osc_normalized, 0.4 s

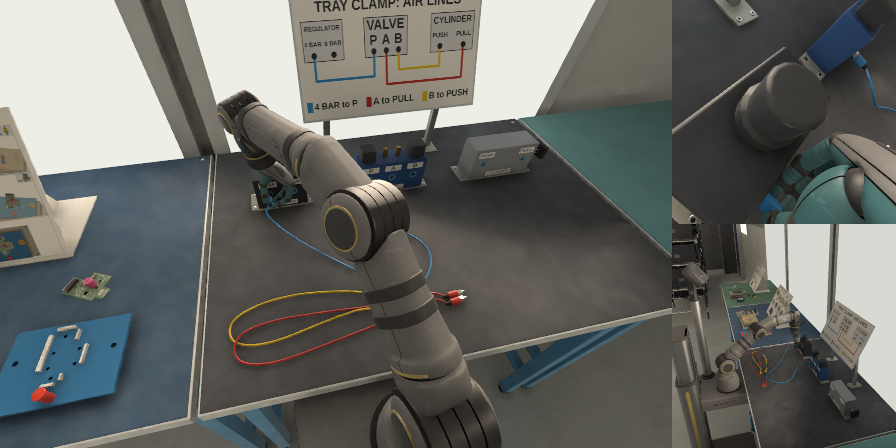R 543 181 55, -1 42 -91, -7 -91 -42, 6, tips 11 29 104, 18 48 105, 3 47 105. Base. Head -12 49. Camera 15 143 556, 64 -14 -75, -21 -98 0

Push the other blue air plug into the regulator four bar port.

[0.053, 0.002, -0.004, 0.000, 0.000, 0.000, 1.00, 0.000, 0.000, 0.000, 0.000, 0.000, 0.000, 0.000, 0.000, 0.000, 0.000, 0.000, 0.000, 0.000, 0.000]
